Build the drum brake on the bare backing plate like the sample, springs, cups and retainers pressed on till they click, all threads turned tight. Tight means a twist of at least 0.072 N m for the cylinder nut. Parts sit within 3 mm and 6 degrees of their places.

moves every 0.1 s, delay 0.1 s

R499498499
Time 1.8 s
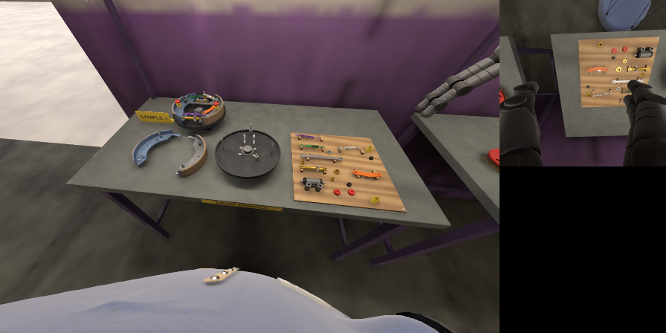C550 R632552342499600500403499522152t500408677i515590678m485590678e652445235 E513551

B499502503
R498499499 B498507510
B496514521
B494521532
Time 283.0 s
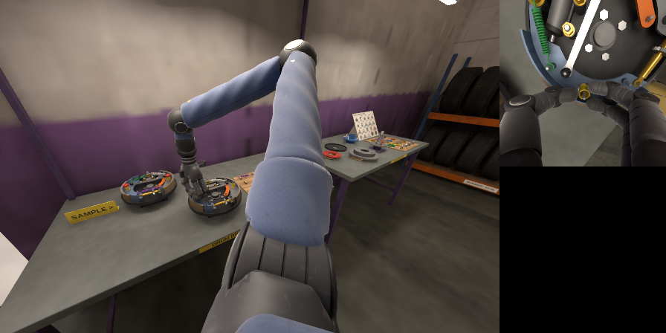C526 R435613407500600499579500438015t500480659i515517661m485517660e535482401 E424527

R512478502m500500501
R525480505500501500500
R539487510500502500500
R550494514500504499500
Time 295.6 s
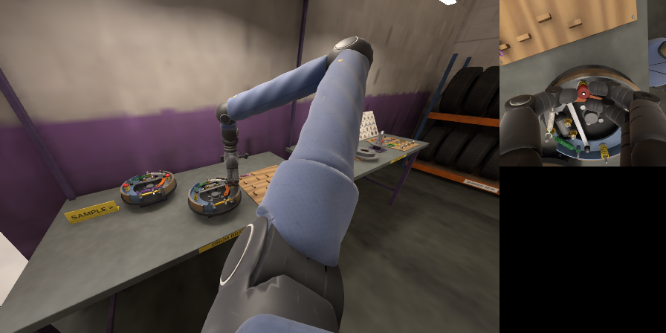C526 R476611432500600500518500402013t500480658i515518660m485515659e568483388 E424527

Rt500499500m500502500
R501496498i500501500m500503500
R501489499m500503501
R504481500m500503501
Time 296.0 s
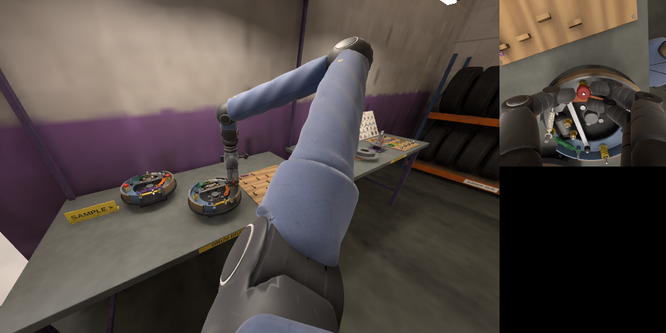C526 R476610432500600500518500402019t500478658i515520660m485518659e568482387 E424527

R517482502
R531489504500498500500
R545498507500497500500
R554506510500496500500
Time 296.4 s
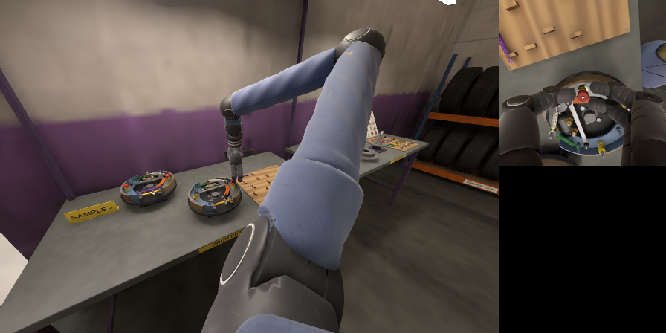C526 R485605434500600500520500402020t500478658i515520660m485520660e575477380 E424527

R558512511500495500500
R560514510500494499500
R560515510500494499500
R559515510501494500500
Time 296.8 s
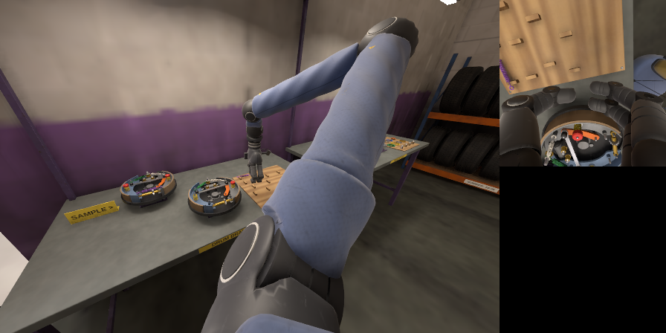C526 R506610438500600499526499404020t500478658i515520660m485520660e582476373 E424527

R559515511501494500500
R559515510500494499500
R556514510500494499500e511505494
R551514509501495499500e511508496
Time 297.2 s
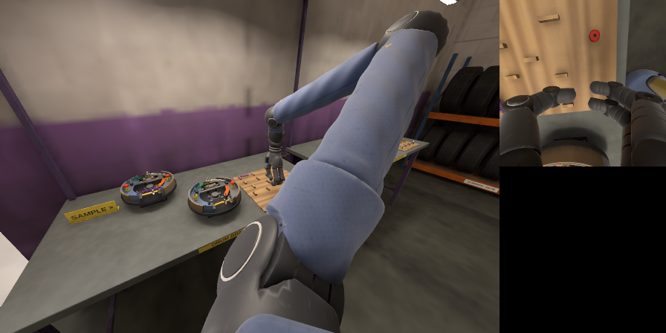C526 R532617443499600499535499406020t500478658i515520660m485520660e590476366 E424527

R544514508501497499500
R534513506501498499500
R520514503
R509513501
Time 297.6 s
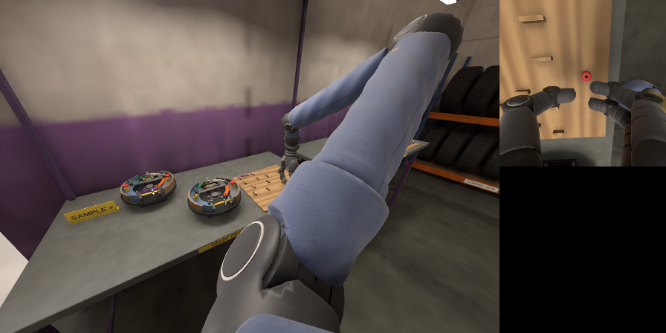C526 R551624447499600499540499408020t500478658i515520660m485520660e594478363 E424527

R503508500
hold
hold
R498498499500499500500
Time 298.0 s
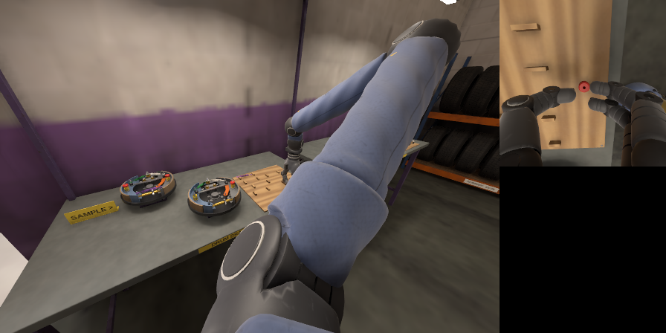C526 R554628448500600499541500409020t500478658i515520660m485520660e595479364 E424527

hold
R499499499
hold
hold
hold
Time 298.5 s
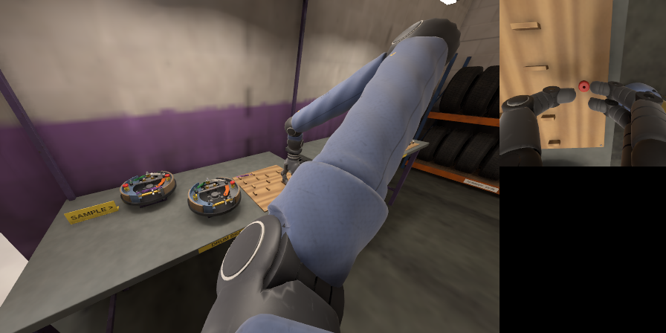C526 R554628448500600499541500409020t500478658i515520660m485520660e595479364 E424527

R498499499
hold
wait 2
R498505498t500498500i500502500m500502500
R497512497
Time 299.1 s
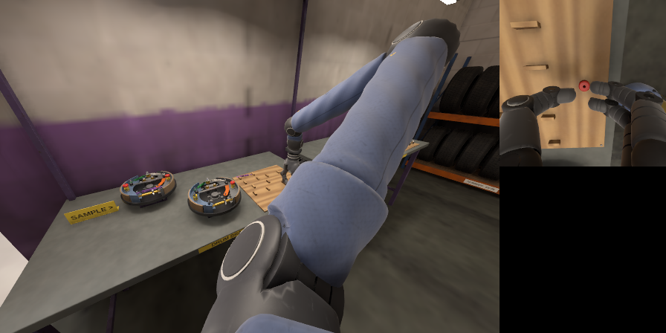C526 R553628448500600499541500409020t500478658i515520660m485520660e595480364 E424527

R497515498i500502500m500502500
R498513499
R499511499
R500508499
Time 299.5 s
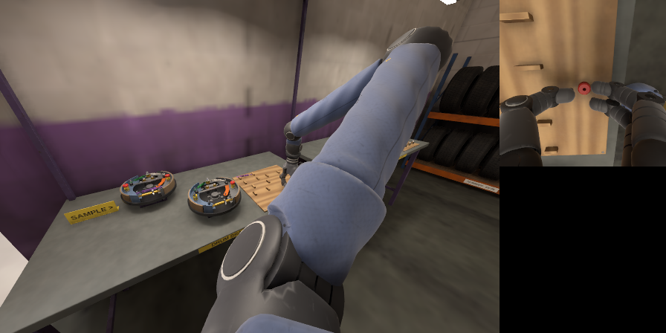C526 R553634447500600499541499409024t500476658i515522660m485522660e595482366 E424527

R500504499
R499502499
hold
hold
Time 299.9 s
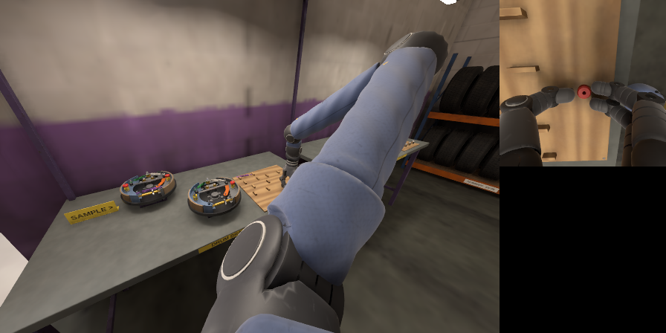C526 R553637447500600499541500409024t500476658i515522660m485522660e595484368 E424527

hold
Rt500506501i500495500m500495500
hold
Rt500505500i500495500m500495500
Rt500503500i500495500m500495500
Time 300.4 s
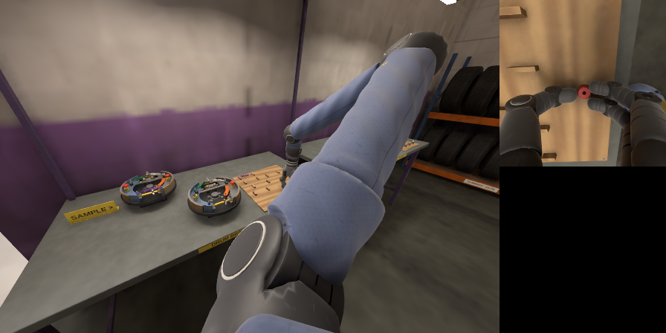C526 R553637447500600499541500409015t500481659i515518660m485518660e595484368 E424527

Rt500503500i500495500m500495500
Rt500498500i500500499m500495500
Rt500500499i500498499m500499499
Rt500502498i500497498m500498498
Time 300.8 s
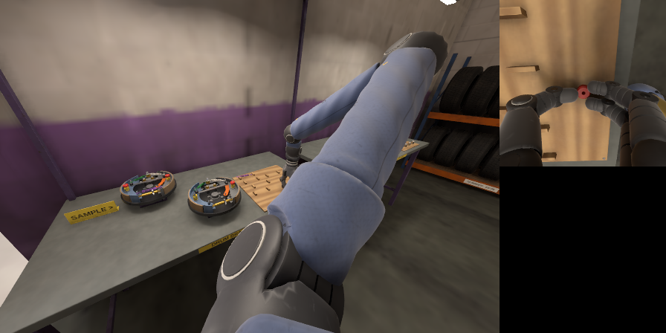C526 R553637447500600499541500409012t500481659i515516660m485515661e595484368 E424527

Ri500498499m500499498
Rt500503498
Ri500497499
hold
